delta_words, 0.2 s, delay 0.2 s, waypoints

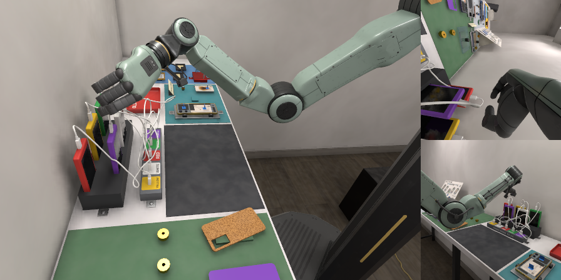R -219 294 470, -83 53 -21, 14 -16 -98, 9, tips 22 36 129, 24 77 131, 8 52 90, -13 48 80. Base. Camera 532, 5 61 79, 100 -9 0

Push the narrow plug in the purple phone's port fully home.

R left 2 down 42 away 12 tipnear 1 ccw 5 tipleft 4t500500500m500500499r500500499 B500500500
